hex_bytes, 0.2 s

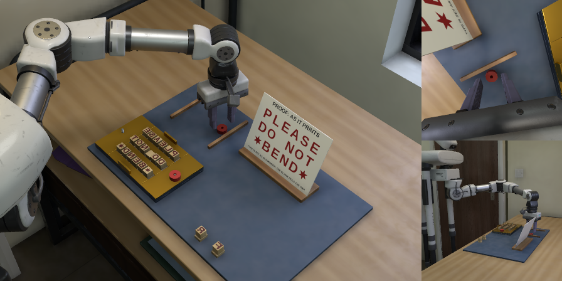R 27 990 1031, 0 100 -1, -88 -1 -47, 38. Base. Camera 1036, 0 72 70, 100 0 0

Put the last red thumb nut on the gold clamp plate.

7FB7F58348017F57E1A80800800800
